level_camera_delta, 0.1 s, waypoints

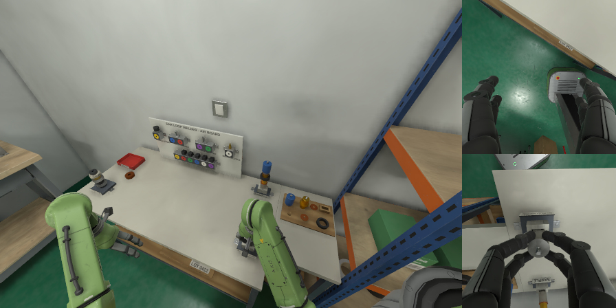R 76 668 304, 0 98 19, -93 -7 36, 9, tips 19 -13 146, 18 13 146, -18 15 146, -18 -16 146. L -394 611 231, 0 100 0, 99 0 12, 126, tips 18 74 147, 18 -74 147, -18 -74 147, -18 74 147. Base. Camera 779, 0 62 78, 100 0 0

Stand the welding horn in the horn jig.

R501503500496500500491t499507497i500489495m500487495r500512495 L501500500500500500500 B500500501
